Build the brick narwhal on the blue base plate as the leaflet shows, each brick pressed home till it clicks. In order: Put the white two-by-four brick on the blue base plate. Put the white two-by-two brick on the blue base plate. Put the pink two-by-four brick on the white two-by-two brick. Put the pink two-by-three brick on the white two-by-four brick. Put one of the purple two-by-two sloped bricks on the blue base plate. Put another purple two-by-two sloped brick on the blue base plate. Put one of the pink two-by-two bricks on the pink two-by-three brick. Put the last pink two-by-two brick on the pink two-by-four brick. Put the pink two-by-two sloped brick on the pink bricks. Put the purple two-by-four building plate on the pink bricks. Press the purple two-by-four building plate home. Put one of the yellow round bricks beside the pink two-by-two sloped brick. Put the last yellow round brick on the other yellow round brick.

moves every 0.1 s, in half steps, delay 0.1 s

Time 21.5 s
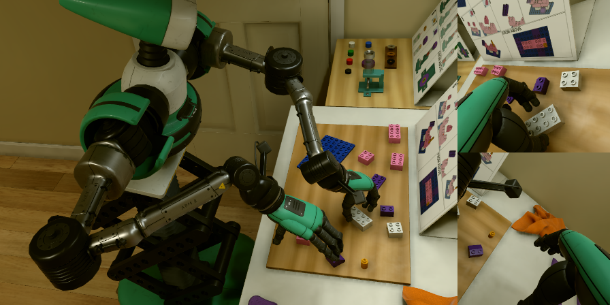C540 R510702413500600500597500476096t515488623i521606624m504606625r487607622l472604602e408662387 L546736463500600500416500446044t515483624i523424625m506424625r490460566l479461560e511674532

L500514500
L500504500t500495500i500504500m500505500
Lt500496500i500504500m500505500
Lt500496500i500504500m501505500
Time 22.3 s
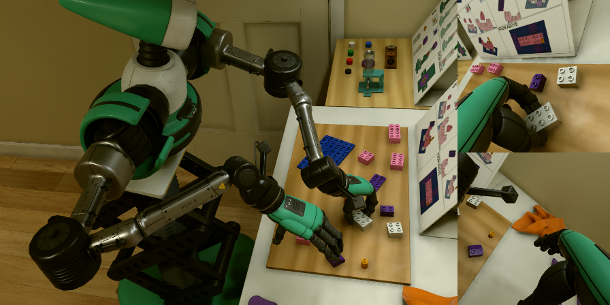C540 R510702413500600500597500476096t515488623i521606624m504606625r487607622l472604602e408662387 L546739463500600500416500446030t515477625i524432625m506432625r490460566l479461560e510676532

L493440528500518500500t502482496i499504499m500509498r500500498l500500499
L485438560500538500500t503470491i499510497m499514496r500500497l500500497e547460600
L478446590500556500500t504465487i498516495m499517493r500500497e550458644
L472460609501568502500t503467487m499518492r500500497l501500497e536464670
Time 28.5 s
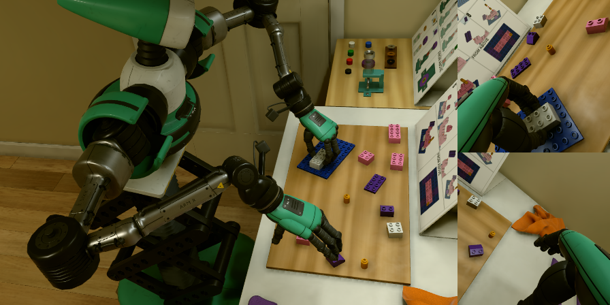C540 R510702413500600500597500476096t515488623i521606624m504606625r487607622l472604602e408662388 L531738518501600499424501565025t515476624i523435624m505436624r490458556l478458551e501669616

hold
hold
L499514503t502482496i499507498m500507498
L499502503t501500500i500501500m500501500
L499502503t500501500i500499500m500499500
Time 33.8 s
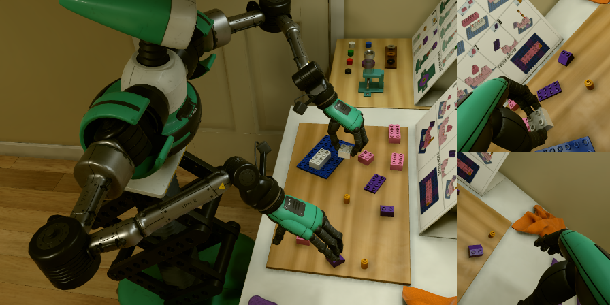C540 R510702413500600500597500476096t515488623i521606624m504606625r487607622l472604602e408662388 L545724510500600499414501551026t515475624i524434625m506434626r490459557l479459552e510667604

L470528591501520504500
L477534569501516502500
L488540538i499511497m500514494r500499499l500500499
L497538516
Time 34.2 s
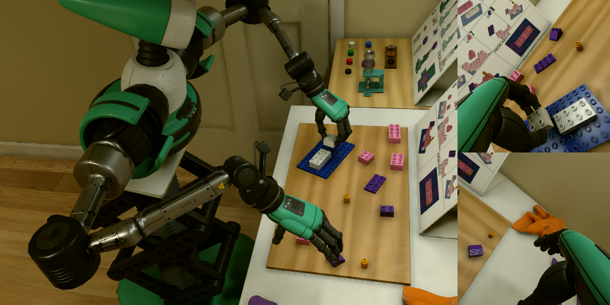C540 R510702413500600500597500476096t515488623i521606624m504606625r487607622l472604602e408662388 L539730528499600499421500562026t515475624i524434625m506434626r490458557l478458552e495668622

L499526503
hold
hold
hold
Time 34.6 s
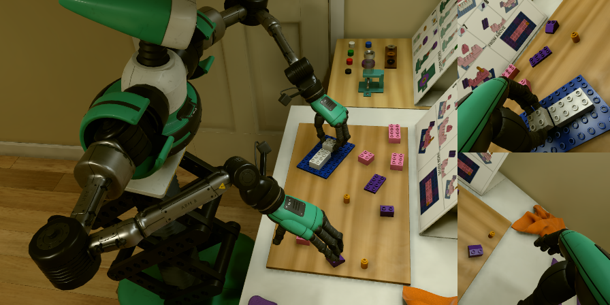C540 R510702413500600500597500476096t515488623i521606624m504606625r487607622l472604602e408662387 L539735528499600499422499562026t515475624i524434625m507434626r490457556l478458551e493669624

hold
L497506497503504497500
L494514494506506492500
L494514494
L497508497
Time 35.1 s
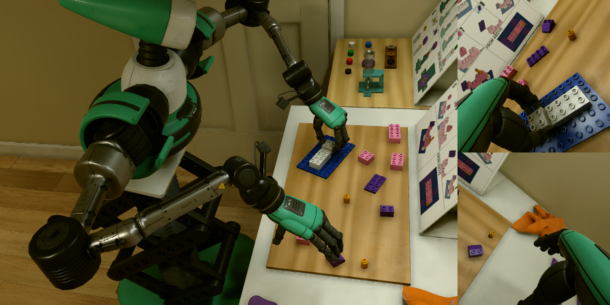C540 R510702413500600500597500476096t515488623i521606624m504606625r487607622l472604602e408662387 L539736528501600502423500564026t515475624i524434625m507434626r490457556l478458551e494670623

L498502501
hold
hold
hold
hold
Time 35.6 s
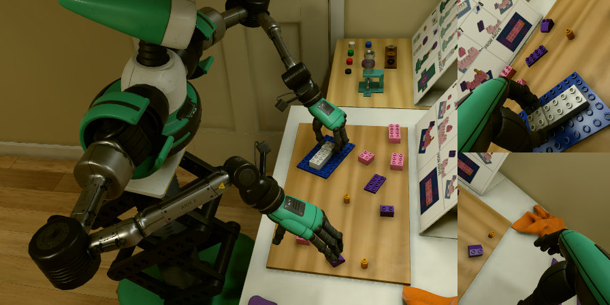C540 R510702413500600500597500476096t515488623i521606624m504606625r487607622l472604602e408662387 L538737528502600502423501564026t516475624i524434625m507434625r490457556l478458551e494670623

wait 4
L499508498
L499514498
L500518500e505500496
L500520500
L500516500
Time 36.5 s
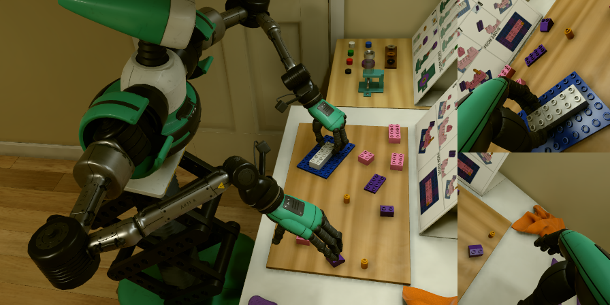C540 R510702413500600500597500476096t515488623i521606624m504606625r487607622l472604602e408662388 L538738528503600502423501564026t515475624i524434625m507435625r490457556l478458551e495670622

hold
Lt502474492i498509497
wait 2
L499508503t501487497i500505499m499507497
L499502503t501500500i501500500m500501500
L500502500t500501500i500499500m500499500
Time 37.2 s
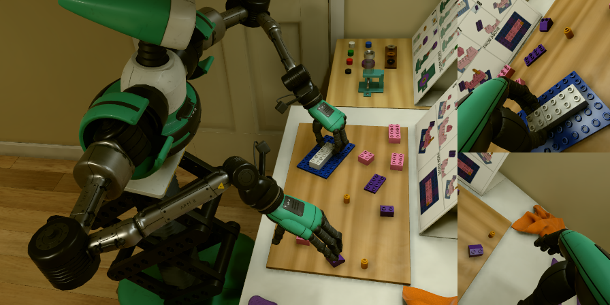C540 R510702413500600500597500476096t515488623i521606624m504606625r487607622l472604602e408662387 L538738528503600502423501564026t515476624i523434624m506435625r490457556l478458551e495670622

L500500500t500502500i500499500
L498494501t500501500i500498500m500498500
L501482502t500502500i500497500m500498500
L504466501500498500500t500505500i500493500m500492500r500500503l500501503
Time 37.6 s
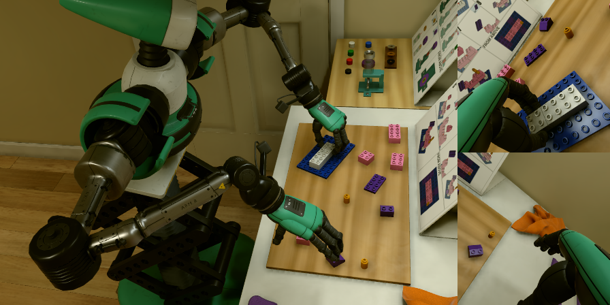C540 R510702413500600500597500476096t515488623i521606624m504606625r487607622l472604602e408662387 L538738528502600502423500564031t515478624i524432625m506433625r490457556l478458551e495670622

L514454504500496500500t500502500i500496500m500495500
L543458508500488500500t500503500i500495501m500494500r500501503l501503504
L575470516501478502500r500503504l501501504
L598482521499472503500r500502504
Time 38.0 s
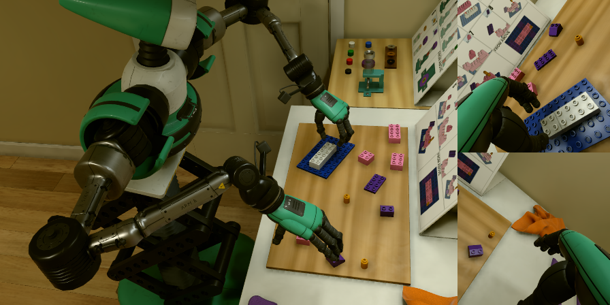C540 R510702413500600500597500476096t515488623i521606624m504606625r487607622l472604602e408662387 L542730529503600502421501561040t515482624i524426625m507426625r490458559l478460554e495668623

L610488523498468501500i500499500m500499500r500501504l500500503e529492473
L612496523498466501500l501501502
L610500523498468501500r500500502l500500502
L601508522498470501500r500500502
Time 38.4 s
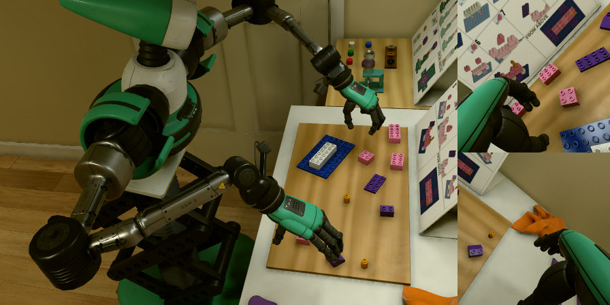C540 R510702413500600500597500476096t515488623i521606624m504606625r487607622l472604602e408662387 L564727533500600502409500542044t515483624i524424626m507424625r490460564l478461558e501667617

L589512520497474499500l500500501
L568518514499480498500
L548522511499486498500
L525516506499492498500
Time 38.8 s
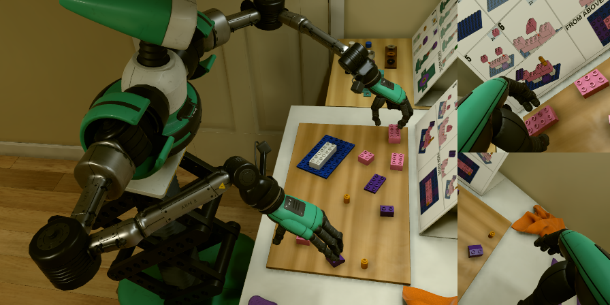C540 R510702413500600500597500476096t515488623i521606624m504606625r487607622l472604602e408662387 L583730537499600500403499524044t515483624i524424626m507424625r490460566l478461560e506669610

hold
L500500500
hold
L498504501
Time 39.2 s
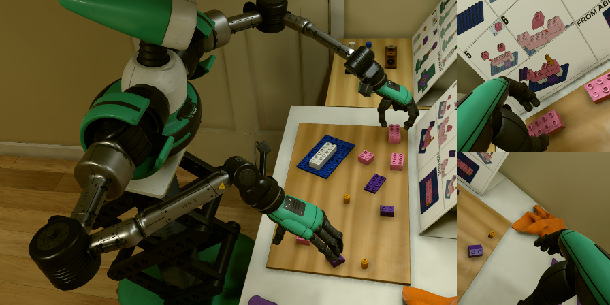C540 R510702413500600500597500476096t515488623i521606624m504606625r487607622l472604602e408662387 L586732538500600500402500521044t515483624i524424626m507424625r490460566l478461560e508670608

L497516499e501498497
L497530499
L499536498
L500536500t500497500i500503500m500503500
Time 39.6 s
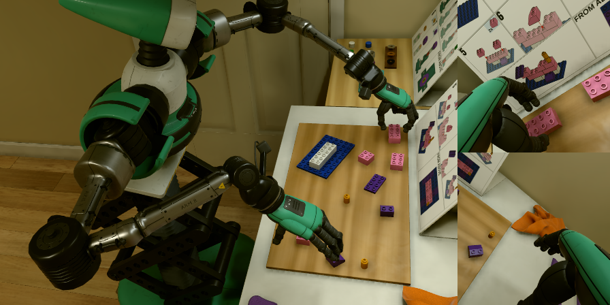C540 R510702413500600500597500476096t515488623i521606624m504606625r487607622l472604602e408662388 L586735538500600500402500521044t515483624i524424626m507424625r490460566l478461560e508670608

L500522500t500495500i500505500m500505500
L500508500i500505500m500505500
Lt500496500i500505500m500505500
Lt500496500i500505500m500505500
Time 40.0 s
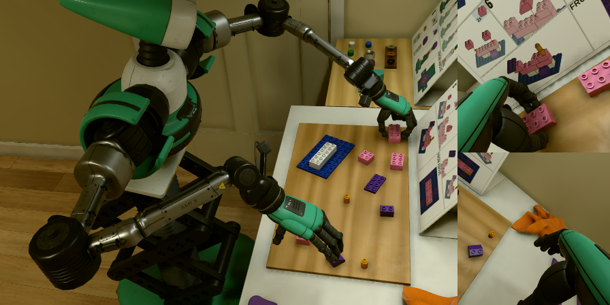C540 R510702413500600500597500476096t515488623i521606624m504606625r487607622l472604602e408662387 L586740538500600500402500521035t515479624i524428626m506428625r490460566l478461560e508672607

Lt500496500i500505500m500505500
Lt500496500i500506500m500505500
L498496501t500494499i500504499m500503499
L493476498t502481495i499509497m499508497r500499498l501499498
